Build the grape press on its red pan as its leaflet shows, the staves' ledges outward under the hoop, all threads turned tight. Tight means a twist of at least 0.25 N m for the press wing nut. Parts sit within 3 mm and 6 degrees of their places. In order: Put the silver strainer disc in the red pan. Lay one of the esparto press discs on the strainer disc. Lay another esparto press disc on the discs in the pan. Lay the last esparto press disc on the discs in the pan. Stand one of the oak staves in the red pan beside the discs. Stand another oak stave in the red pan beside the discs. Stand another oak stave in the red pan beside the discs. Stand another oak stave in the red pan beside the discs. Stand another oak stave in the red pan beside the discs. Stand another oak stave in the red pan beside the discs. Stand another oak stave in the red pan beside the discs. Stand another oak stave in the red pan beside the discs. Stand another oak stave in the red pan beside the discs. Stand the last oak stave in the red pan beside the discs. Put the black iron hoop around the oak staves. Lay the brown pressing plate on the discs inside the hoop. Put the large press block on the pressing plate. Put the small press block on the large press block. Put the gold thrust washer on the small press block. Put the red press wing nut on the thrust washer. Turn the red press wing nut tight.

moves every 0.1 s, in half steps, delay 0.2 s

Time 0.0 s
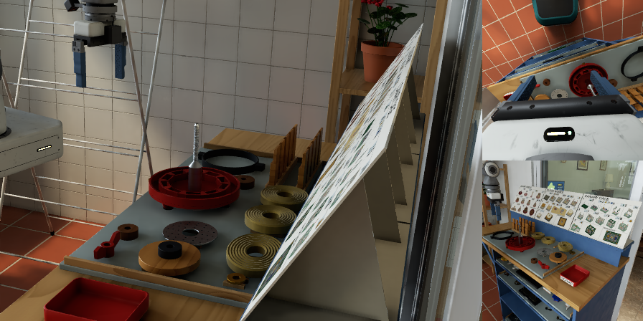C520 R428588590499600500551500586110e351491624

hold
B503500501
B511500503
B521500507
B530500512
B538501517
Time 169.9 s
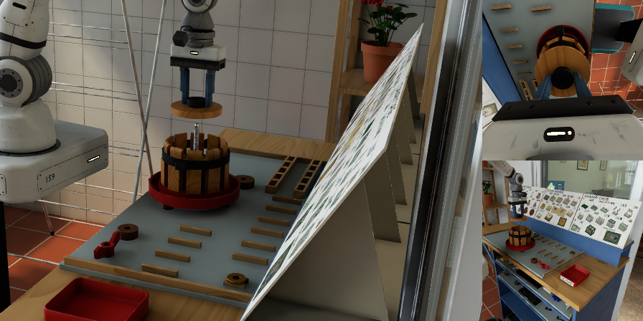C520 R480601596500600500404500529044e401493606

hold
hold
hold
hold
R500500500
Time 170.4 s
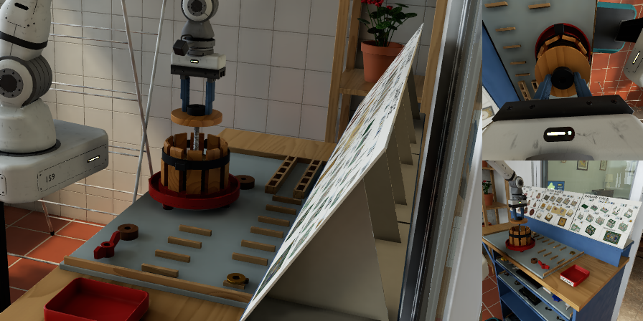C520 R480603596500600500404500529044e402494606

R501504502
R501506502
R500508500
R500508500
R500508500
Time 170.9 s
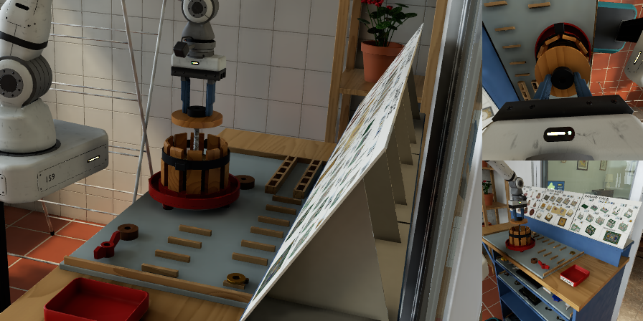C520 R480605596500600500404500529044e403494606

R500508500
R500508500
hold
R500500500
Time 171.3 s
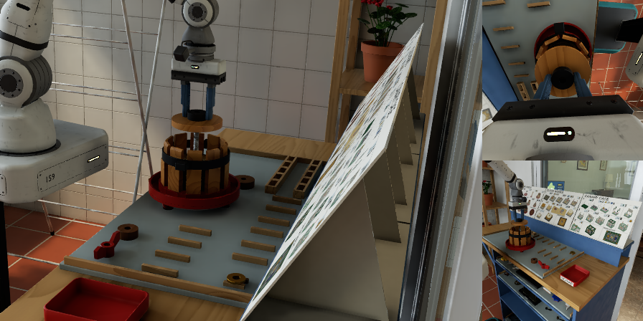C520 R480607596500600500404500529044e404494605

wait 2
R500506500
R500518500
R500534500
R500546500
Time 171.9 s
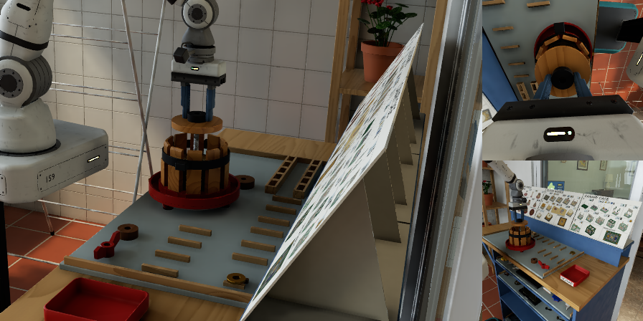C520 R480608596500600500404500529044e406495605

R498554501
R498556501
R500550500
R500542500
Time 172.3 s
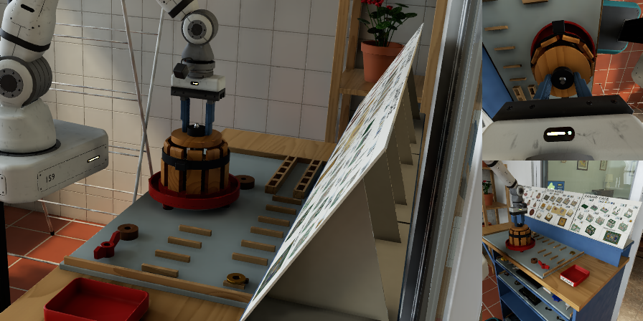C520 R480618596500600500404500529044e413497604

R500528500
R500518500
R500508500
R500504500500500500513
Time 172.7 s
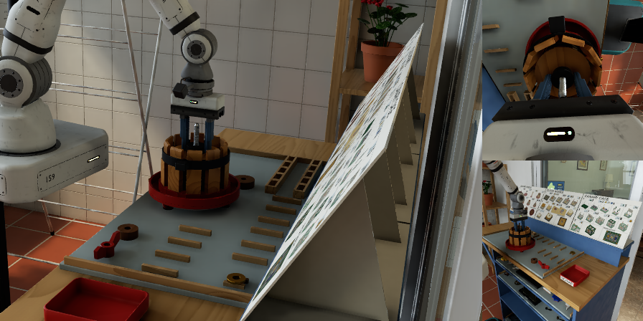C520 R480626596500600500404500529044e417499604

hold
hold
hold
hold
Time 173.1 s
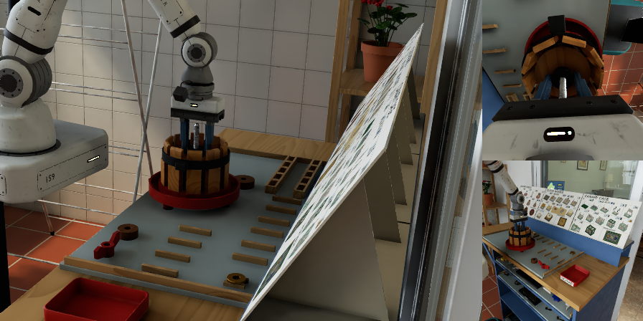C520 R480627596500600500404500529048e418499604

hold
R498488501
R498472501
R504450505500498500500
R511434512500496500518
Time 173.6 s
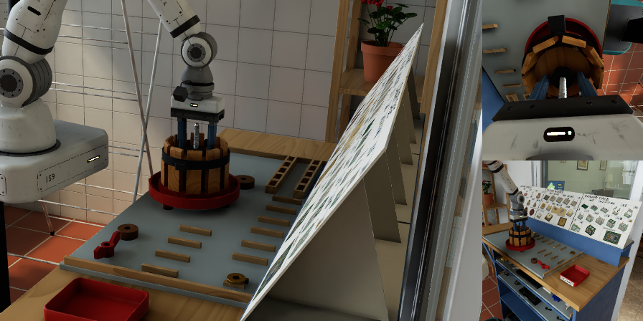C520 R480626596500600500404500529057e418499604

R530438530500492500500
R549456548500488500500
R571486571500482500500
R585512583500478500500
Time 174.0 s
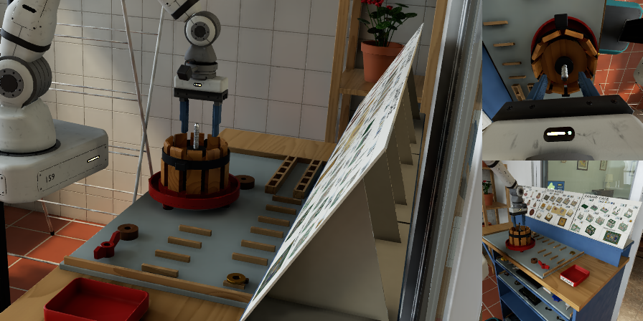C520 R483615599500600500404500526066e412496606

R584544585500476500500
R577570575500480500500
R559596558502484499500
R541612542502490499500
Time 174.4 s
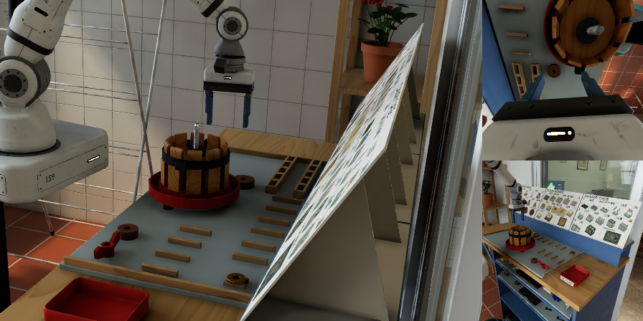C520 R499616615500600499401500512075e424502611

R521608522502494499500
R509592508
R503566500
R500540500
